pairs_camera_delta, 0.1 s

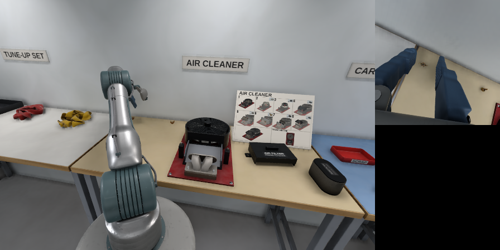R -372 -136 1213, 12 51 85, 99 -8 -9, 46. Base. Camera 536, 2 -89 -45

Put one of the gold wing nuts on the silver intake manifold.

position x=-3 y=+29 z=+16 rotation rx=+0.3 ry=-0.5 rz=-0.5 | base forward=+0 left=+0 turn_left=+0.0
